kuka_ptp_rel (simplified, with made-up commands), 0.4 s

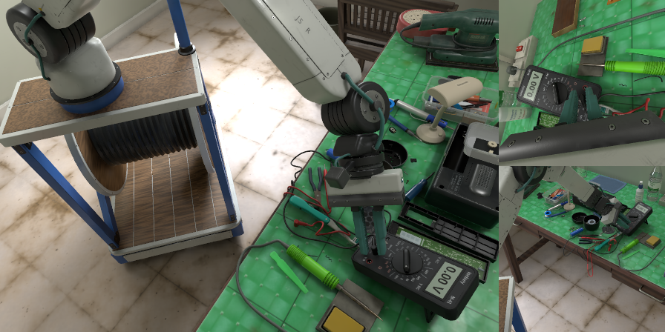R joints -51 49 88 -73 38 144, 826 481 55, 72 -5 -70, -42 -83 -37, 16. Camera 1026 284 582, -62 5 -78, 21 97 -10

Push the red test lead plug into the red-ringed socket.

PTP_REL {A1 -0.06, A2 -1.72, A3 1.28, A4 1.15, A5 -0.24, A6 -1.59}
